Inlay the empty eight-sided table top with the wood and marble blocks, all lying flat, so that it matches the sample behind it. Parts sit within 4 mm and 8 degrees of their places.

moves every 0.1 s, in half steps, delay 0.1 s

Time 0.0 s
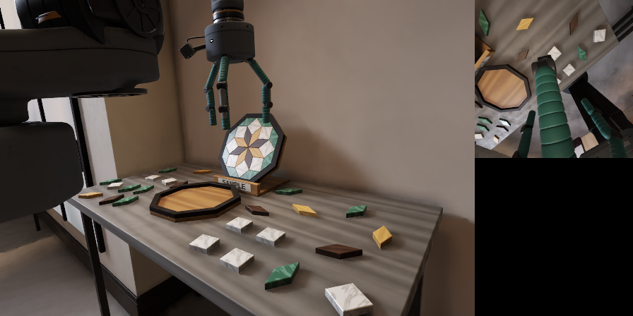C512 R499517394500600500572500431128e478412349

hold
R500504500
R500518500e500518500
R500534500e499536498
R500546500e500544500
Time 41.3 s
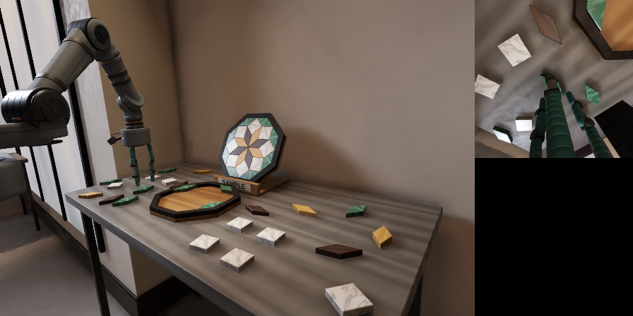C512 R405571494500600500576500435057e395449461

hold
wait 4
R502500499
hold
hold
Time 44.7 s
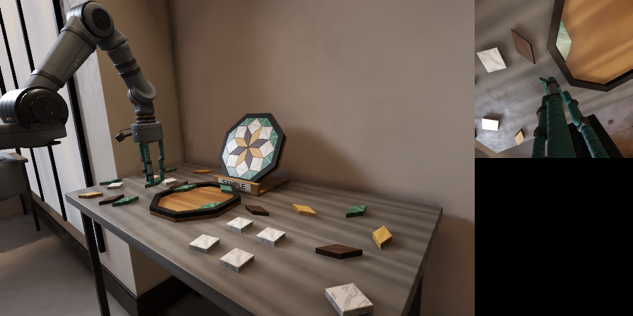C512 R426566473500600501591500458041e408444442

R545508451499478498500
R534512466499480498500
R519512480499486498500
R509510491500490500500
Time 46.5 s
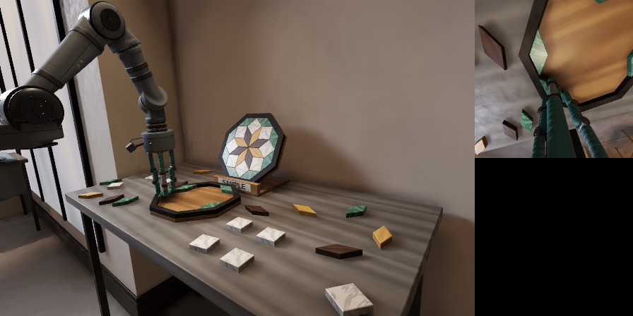C512 R435573463500600501596500473041e416448439

R500500500
hold
hold
R500500500500500500515
R500500500500500500509
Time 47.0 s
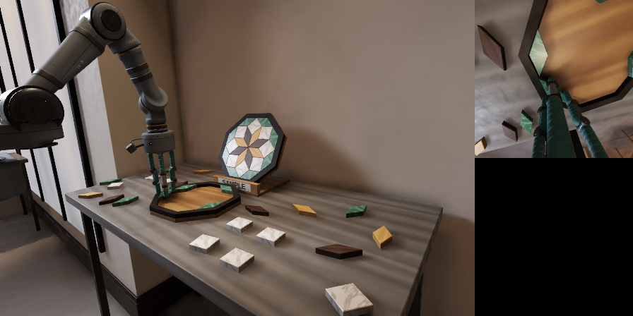C512 R436573463500600501596500473042e416448439

hold
hold
hold
hold
R492488506500500500521
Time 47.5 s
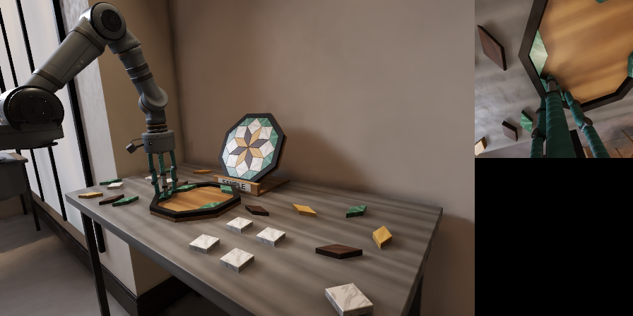C512 R436573463500600501596500473051e416448439

R480476514
R459474531500504500500e466486508
R442480546498506501500e459490520
R429486556498506501500
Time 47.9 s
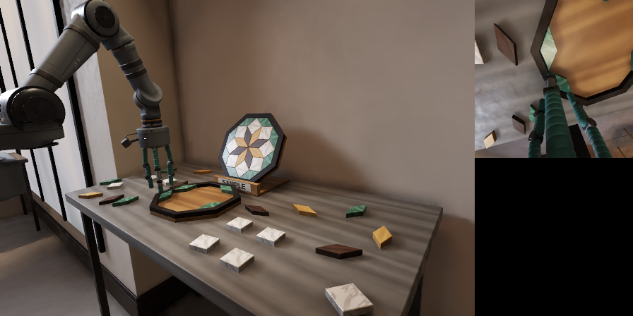C512 R427568469500600500596500471071e409445441

R421490562500506500500
R415494563500506500500
R415494563500506500500
R416496565501506502500
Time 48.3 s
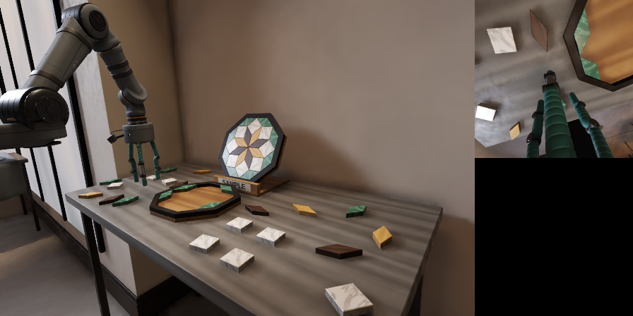C512 R410566483501600500594499467072e397444451

R418500564501506502500
R417502562501506502500
R417500562501506502500
R417502562500506500500
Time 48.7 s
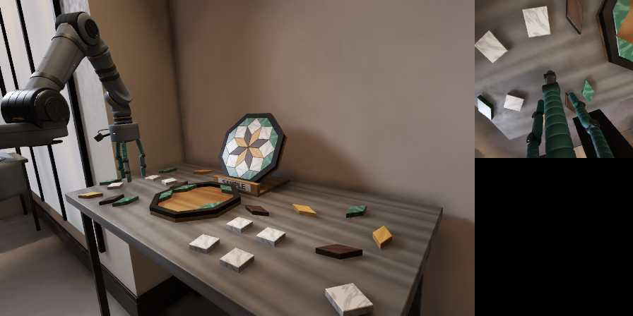C512 R392566497500600500592500462072e386446461

R419506561500504500500
R422508560501504502500
R430510554501506502500
R446512544501506502500
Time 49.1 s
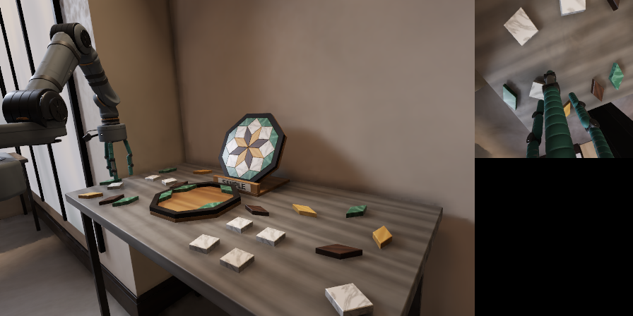C512 R375568510500600499591499458072e375450471

R460514533501506502500
R477514518
R490512507502502499500
R496508502
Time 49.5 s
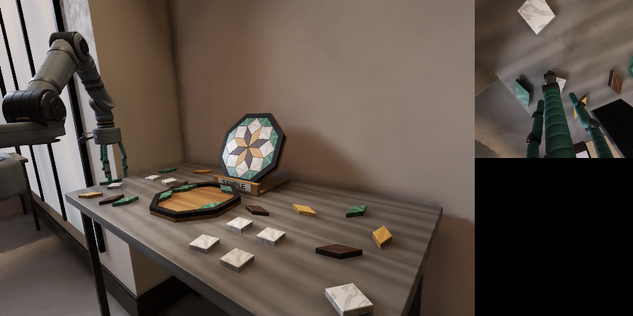C512 R369571514500600499589499455072e371453475

hold
hold
hold
hold
R503512501501502502500
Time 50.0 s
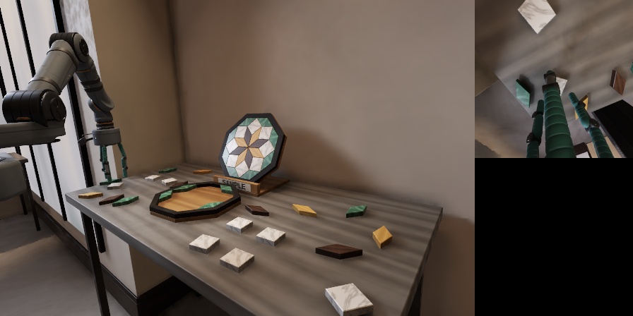C512 R369571514500600500589500455072e370453475

R504526500
R504528500
R501522502
R500512500
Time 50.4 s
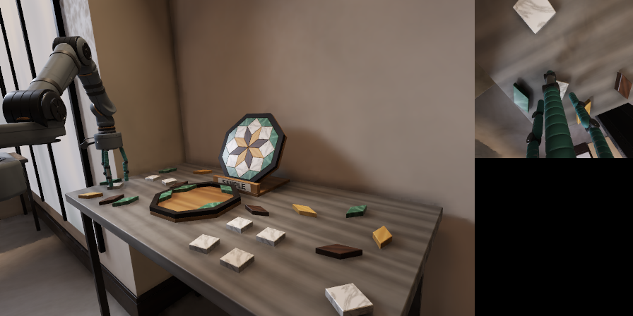C512 R369577514499600500589500454072e371456478

hold
hold
hold
R500502500500500500483
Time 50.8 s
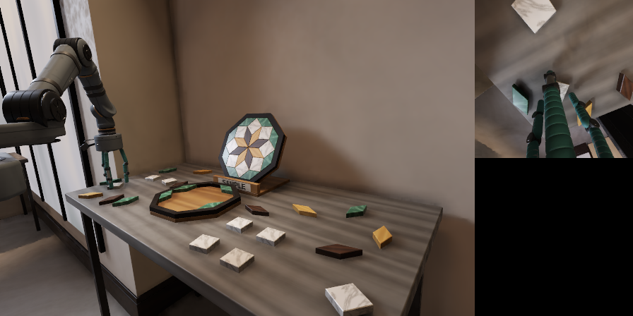C512 R369577514500600500589500454072e371457478

hold
hold
hold
hold
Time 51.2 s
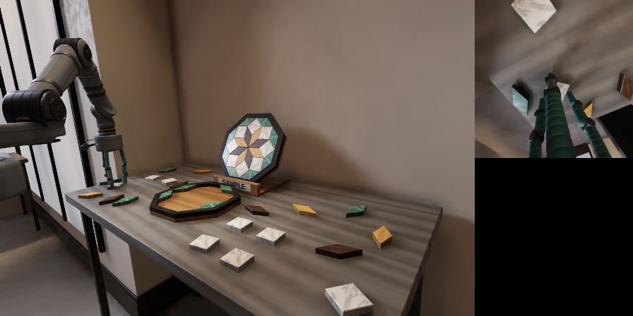C512 R369577514500600500589500454058e371457478

hold
hold
R505484497
R515468490
R538462477500498500500
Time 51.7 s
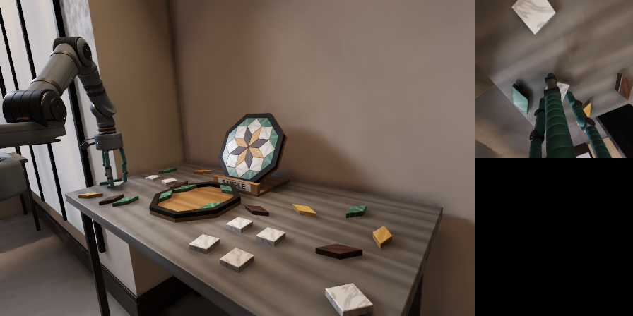C512 R371574514500600500589500455058e372454476

R560464464
R579472453500498500500
R590480448
R594486446500498500500
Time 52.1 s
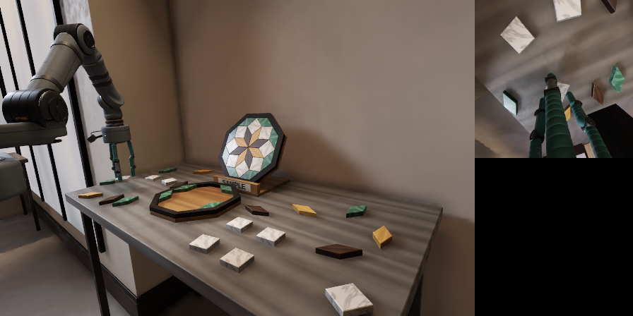C512 R387568504500600501590501456058e383448466

R593490444497496499500
R596494445
R596496445499498498500
R596496445500498500500
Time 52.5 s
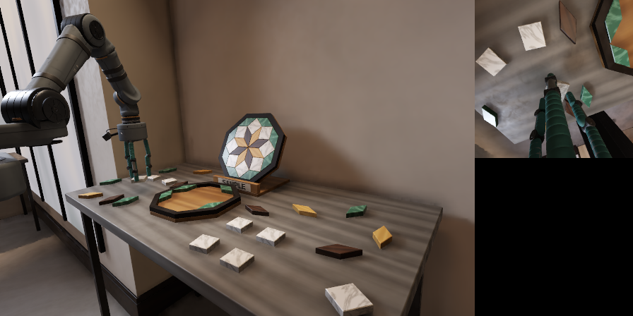C512 R408566492500600500591501458058e396446456

R595496443499498498500
R595500443499498498500
R594502446499496498500
R588504448
